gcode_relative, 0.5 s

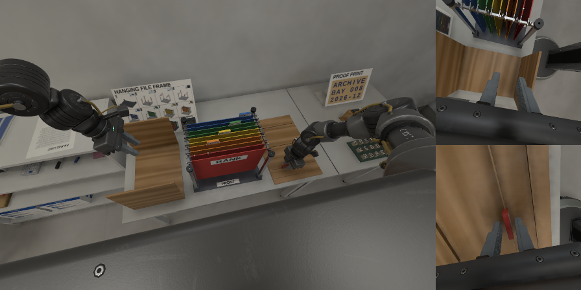R 402 -459 28, 0 0 -100, -100 -1 0, 24. L 448 198 376, -1 -34 -94, -100 2 0, 31. Base. Head -12 59. Camera 117 -15 861, 50 -11 -86, -21 -98 0

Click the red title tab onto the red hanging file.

T1 G91 G1 X0.2 Y-0.2 Z-0.7 A0.2 B0.0 C0.2 S0.0
